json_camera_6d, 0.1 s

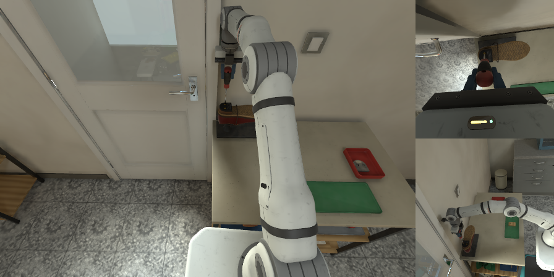R 85 -271 841, 1 61 79, 100 3 -4, 31. Base. Head 5 50. Camera 820, 0 -64 -77
{"arm": {"position": [0.085, -0.271, 0.841], "rotation": [0.045, -0.788, 0.614, 0.999, 0.030, -0.035], "gripper": 0.031}, "base": [0.000, 0.000, 0.000], "head": [0.081, 0.880]}

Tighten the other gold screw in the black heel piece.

{"arm": {"position": [0.083, -0.268, 0.845], "rotation": [0.539, -0.664, 0.518, 0.842, 0.420, -0.337], "gripper": 0.022}, "base": [0.000, 0.000, 0.000], "head": [0.082, 0.877]}
